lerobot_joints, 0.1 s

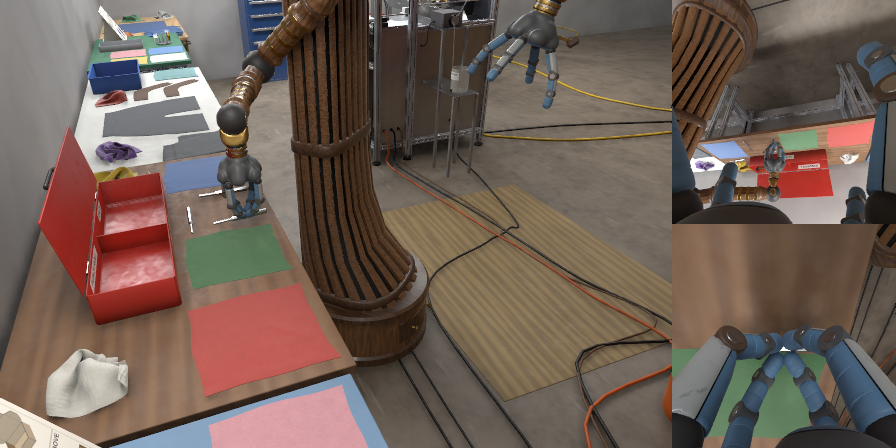R joints 7 -51 64 117 44 -89 -64, -77 -614 892, 0 0 -100, 100 7 0, 10, tips 0 -14 176, 14 -4 177, -3 15 176, -16 3 176. L joints -1 84 -82 79 101 -89 -111, 561 -263 1240, -29 -18 -94, 94 -22 -25, 195, tips 0 110 179, 146 0 157, 0 -110 179, -146 0 157. Torso joints 531. Base. Camera 795 -1609 1599, -43 75 -51, 88 48 -3
{"right_j1.pos": 6.5, "right_j2.pos": -50.9, "right_j3.pos": 64.3, "right_j4.pos": 116.6, "right_j5.pos": 44.3, "right_j6.pos": -88.8, "right_j7.pos": -64.3, "right_grip.pos": 5, "right_thumb_x.pos": 0.0, "right_thumb_y.pos": -14.1, "right_thumb_z.pos": 176.5, "right_index_x.pos": 14.0, "right_index_y.pos": -3.7, "right_index_z.pos": 176.5, "right_middle_x.pos": -3.1, "right_middle_y.pos": 15.3, "right_middle_z.pos": 176.3, "right_ring_x.pos": -15.9, "right_ring_y.pos": 3.4, "right_ring_z.pos": 176.3, "left_j1.pos": -1.5, "left_j2.pos": 83.6, "left_j3.pos": -81.9, "left_j4.pos": 78.8, "left_j5.pos": 100.6, "left_j6.pos": -88.8, "left_j7.pos": -111.1, "left_grip.pos": 100, "left_thumb_x.pos": 0.0, "left_thumb_y.pos": 109.7, "left_thumb_z.pos": 178.9, "left_index_x.pos": 146.0, "left_index_y.pos": 0.0, "left_index_z.pos": 157.4, "left_middle_x.pos": 0.0, "left_middle_y.pos": -109.8, "left_middle_z.pos": 178.8, "left_ring_x.pos": -146.0, "left_ring_y.pos": 0.0, "left_ring_z.pos": 157.4, "t1.pos": 531.1, "forward.pos": 0.0, "left.pos": 0.0, "turn_left.pos": 0.0}

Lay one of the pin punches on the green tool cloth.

{"right_j1.pos": 5.9, "right_j2.pos": -49.8, "right_j3.pos": 65.3, "right_j4.pos": 116.4, "right_j5.pos": 43.8, "right_j6.pos": -90.1, "right_j7.pos": -61.5, "right_grip.pos": 0, "right_thumb_x.pos": 0.0, "right_thumb_y.pos": -7.7, "right_thumb_z.pos": 172.9, "right_index_x.pos": 1.8, "right_index_y.pos": 0.3, "right_index_z.pos": 168.8, "right_middle_x.pos": -0.1, "right_middle_y.pos": 3.5, "right_middle_z.pos": 169.3, "right_ring_x.pos": -3.9, "right_ring_y.pos": 0.0, "right_ring_z.pos": 169.5, "left_j1.pos": -1.5, "left_j2.pos": 83.6, "left_j3.pos": -81.9, "left_j4.pos": 78.8, "left_j5.pos": 100.6, "left_j6.pos": -88.8, "left_j7.pos": -111.2, "left_grip.pos": 100, "left_thumb_x.pos": 0.0, "left_thumb_y.pos": 109.7, "left_thumb_z.pos": 178.9, "left_index_x.pos": 145.7, "left_index_y.pos": 0.0, "left_index_z.pos": 158.2, "left_middle_x.pos": 0.0, "left_middle_y.pos": -109.8, "left_middle_z.pos": 178.8, "left_ring_x.pos": -146.0, "left_ring_y.pos": 0.0, "left_ring_z.pos": 157.4, "t1.pos": 531.1, "forward.pos": 0.2, "left.pos": -0.1, "turn_left.pos": 0.0}
